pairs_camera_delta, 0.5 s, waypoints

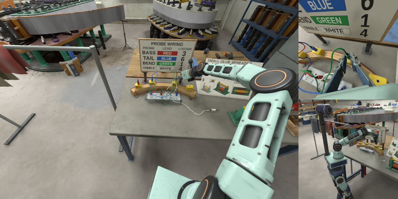R 234 -177 910, -31 0 95, 90 -33 29, 15. Base. Camera 711, 0 -67 -74

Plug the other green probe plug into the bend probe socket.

position x=+0 y=+11 z=+11 rotation rx=-0.6 ry=-0.1 rz=+0.0 grip=-15 | base forward=+0 left=+0 turn_left=+0.0
